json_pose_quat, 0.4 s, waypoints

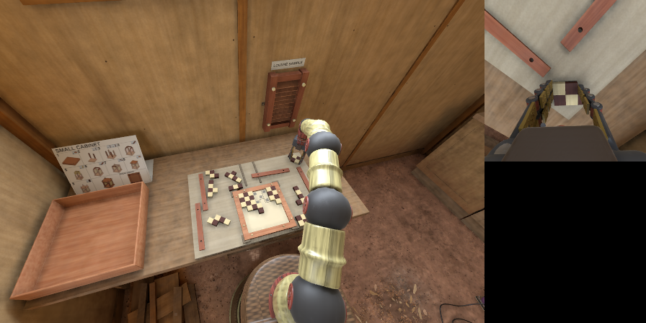R 760 -314 43, 0 0 -100, 67 74 0, 54. Base. Camera 57 173 970, 62 -11 -78, -18 -98 0
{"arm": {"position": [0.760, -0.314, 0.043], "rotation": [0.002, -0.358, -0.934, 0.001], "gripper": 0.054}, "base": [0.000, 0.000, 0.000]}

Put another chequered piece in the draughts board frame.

{"arm": {"position": [0.756, -0.309, 0.082], "rotation": [-0.002, -0.389, -0.921, 0.000], "gripper": 0.046}}
